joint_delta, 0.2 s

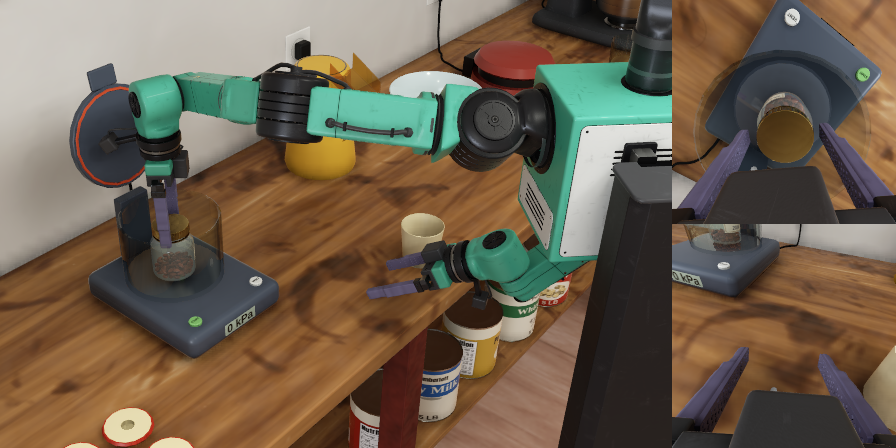R joints 44 -3 -120 75 -33 -38 101, 312 289 37, 43 75 -50, 87 -50 0, 80. L joints -43 99 19 61 109 -73 -122, 338 652 148, -1 -2 -100, -100 8 1, 80. Torso joints 927. Camera -923 520 990, 82 -10 -56, -10 -99 2

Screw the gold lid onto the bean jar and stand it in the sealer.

R500499500498500501500500 L553485490511467469510500
